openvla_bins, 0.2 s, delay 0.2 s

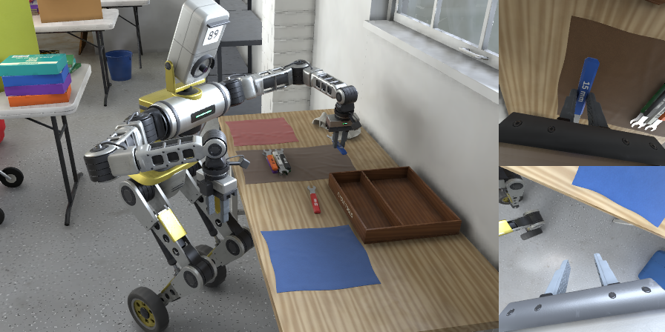R -86 129 1333, 1 88 47, 69 33 -64, 45. L 335 -82 1845, -2 79 61, -98 9 -15, 20. Base. Camera 866, 0 -89 -47

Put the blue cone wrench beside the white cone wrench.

128 128 128 128 128 128 104 94 130 126 128 128 128 0 128 128 128
